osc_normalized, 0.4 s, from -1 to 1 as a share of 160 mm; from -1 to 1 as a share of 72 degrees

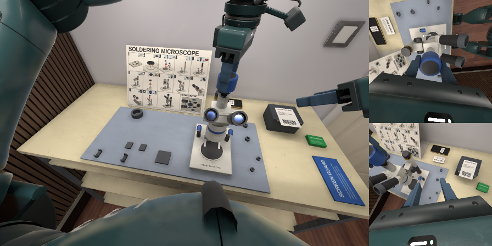R 414 -227 1156, 61 36 -71, 51 -86 0, 48. L 440 -36 1165, 0 0 -100, -94 35 0, 47. Base. Head 10 46. Camera 109 14 1346, 68 12 -72, 17 -99 0

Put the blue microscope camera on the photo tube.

[0.000, 0.000, 0.000, 0.000, 0.000, 0.000, 0.13, 0.000, 0.000, -0.016, 0.000, 0.000, 0.000, 0.32, 0.000, 0.000, 0.000, 0.000, 0.000]
